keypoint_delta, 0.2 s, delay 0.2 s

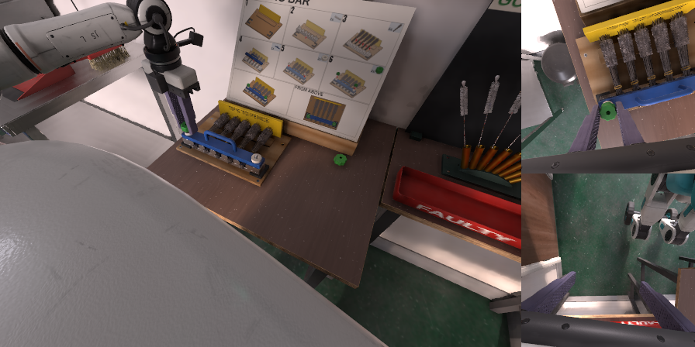R 432 236 -83, 0 100 0, -79 0 62, 128. L -200 388 473, 0 100 0, 81 0 -59, 32. Base. Head 38 52. Camera 460, 0 78 62, 100 0 0

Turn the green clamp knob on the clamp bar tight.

R500500500 L498500501460500508542500487 B500500500
